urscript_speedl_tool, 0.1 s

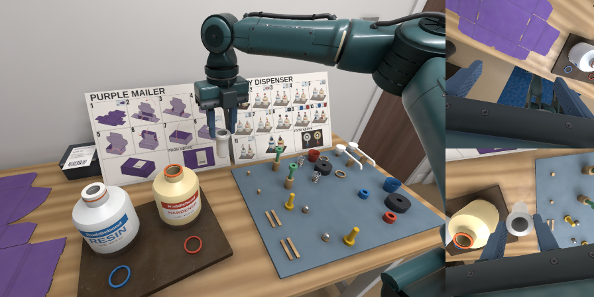R -2 258 425, 0 100 1, 92 -1 38, 41. L -542 66 133, 0 100 0, 88 0 47, 110. Base. Head -19 36. Camera 489, 0 59 80, 100 0 0

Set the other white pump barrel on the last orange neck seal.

speedl(in_tool([-0.053, -0.179, -0.103, 0.01, 0.00, -0.15]), a=5) # right
rq_move(178) # right
speedl(in_tool([0.000, 0.000, 0.000, 0.00, 0.00, 0.00]), a=5) # left
rq_move(0) # left
set_base([0.000, 0.000, 0.00])
set_head([0.00, 0.00])
